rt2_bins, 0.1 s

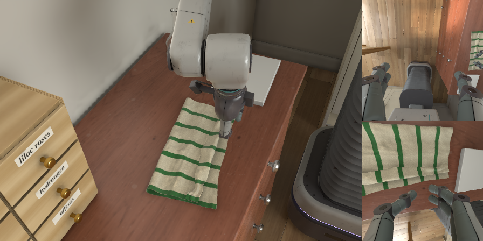R 532 -403 72, -30 -5 -95, -95 -11 30, 23, tips 0 -21 145, 12 20 147, -12 19 147. L 564 -35 358, 0 0 -100, 0 -100 0, 126, tips 0 75 145, 12 -74 147, -12 -74 147. Camera 1054 -234 634, -61 -35 -71, -45 89 -4

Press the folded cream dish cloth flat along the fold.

0 126 125 128 127 127 114 216 128 126 128 128 130 128 128 130 128 128 128 128 128 128 128 0 128 128 128 128 128 128 128 128 128
